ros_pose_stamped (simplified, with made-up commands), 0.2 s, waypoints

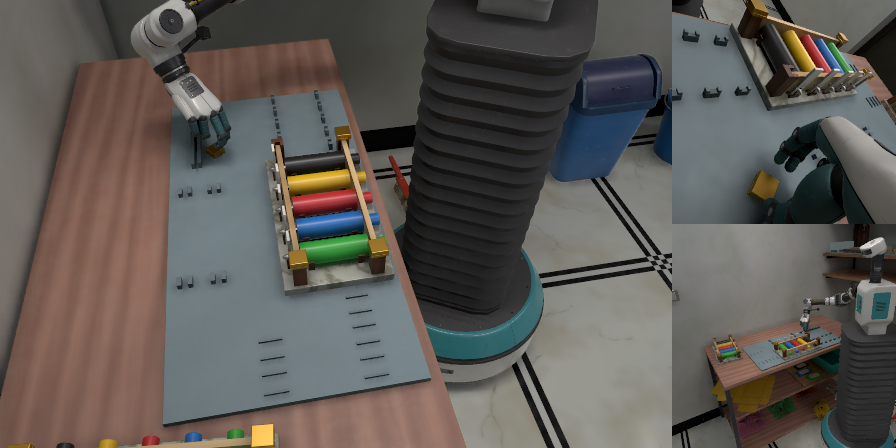R 342 -540 877, 0 0 -100, 37 93 0, 36, tips 15 21 124, 23 73 125, 6 72 125, -10 40 66, -22 39 59. Base. Camera 1144 32 1621, -64 -24 -73, -34 94 -1
pose: {position: {x: 0.3420, y: -0.5400, z: 0.8775}, orientation: {x: 0.189, y: 0.982, z: 0.002, w: 0.000}}
gripper: {position: 0.0358}
thumb: {thumb_x: 0.0149, thumb_y: 0.0215, thumb_z: 0.1241}
index: {index_x: 0.0235, index_y: 0.0725, index_z: 0.1251}
middle: {middle_x: 0.0064, middle_y: 0.0721, middle_z: 0.1253}
ring: {ring_x: -0.0098, ring_y: 0.0405, ring_z: 0.0659}
little: {little_x: -0.0217, little_y: 0.0394, little_z: 0.0594}
base: {forward: 0.0000, left: 0.0000, turn_left: 0.000}

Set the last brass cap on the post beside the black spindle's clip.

pose: {position: {x: 0.3420, y: -0.5400, z: 0.8625}, orientation: {x: 0.193, y: 0.981, z: 0.002, w: 0.001}}
gripper: {position: 0.0369}
thumb: {thumb_x: 0.0150, thumb_y: 0.0214, thumb_z: 0.1241}
index: {index_x: 0.0243, index_y: 0.0723, index_z: 0.1249}
middle: {middle_x: 0.0064, middle_y: 0.0725, middle_z: 0.1252}
ring: {ring_x: -0.0098, ring_y: 0.0405, ring_z: 0.0660}
little: {little_x: -0.0214, little_y: 0.0394, little_z: 0.0594}
base: {forward: -0.0001, left: 0.0001, turn_left: 0.000}
